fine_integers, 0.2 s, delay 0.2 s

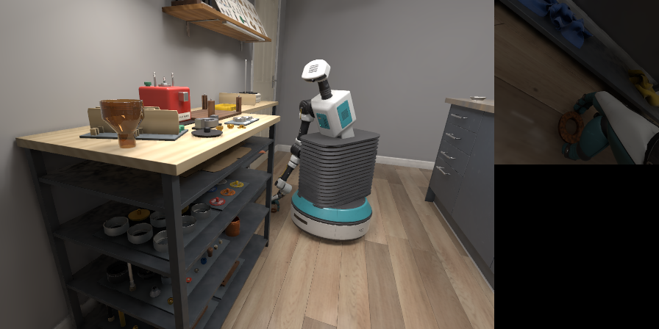R 262 -344 20, -4 4 -100, 58 -82 -6, 68, tips 15 6 124, 24 88 125, 6 89 126, -10 40 66, -22 40 59. Base. Camera 1348 1159 1025, -46 -83 -32, -88 48 2
26151,-34435,2015,-29439,-9330,308,6778,1488,553,12414,2416,8810,12504,566,8853,12580,-970,4048,6615,-2154,3953,5919,0,0,0

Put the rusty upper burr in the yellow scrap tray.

26229,-34347,1524,-29439,-9263,306,6788,1493,516,12422,2465,8862,12574,566,8822,12585,-972,4060,6587,-2137,3981,5896,1,-2,0
